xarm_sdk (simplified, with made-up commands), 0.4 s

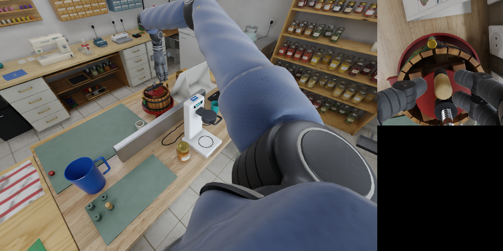R 924 -659 242, -6 8 -100, -97 24 7, 33, tips 0 -28 176, 15 27 178, -15 27 178. Base. Head -47 46. Camera 114 -68 804, 47 -50 -72, -73 -68 0
arm.set_servo_cartesian([924.0, -659.0, 241.7, 175.8, 3.6, -104.1])
arm.set_gripper_position(184)
arm.move_thumb(0.0, -28.4, 176.1)
arm.move_index(15.2, 26.9, 178.4)
arm.move_middle(-15.2, 27.3, 178.1)
base.move(0.0, 0.0, 0.0)
head.move(-47.0, 46.0)

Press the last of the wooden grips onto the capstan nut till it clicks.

arm.set_servo_cartesian([908.8, -634.8, 307.3, 175.7, 3.3, -104.0])
arm.set_gripper_position(186)
arm.move_thumb(0.0, -28.6, 176.1)
arm.move_index(15.2, 26.8, 178.5)
arm.move_middle(-15.2, 27.4, 178.0)
head.move(-46.9, 46.0)
